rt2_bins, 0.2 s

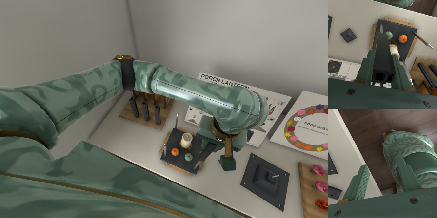R 123 -313 160, 1 -1 -100, -99 12 -1, 48. L 294 -40 325, 1 1 -100, -1 100 1, 26. Base. Head 24 55. Camera 92 29 756, 52 23 -82, 40 -92 0

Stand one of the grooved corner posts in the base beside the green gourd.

0 128 128 128 128 128 128 143 128 128 124 128 128 128 225 128 128 128 128 128
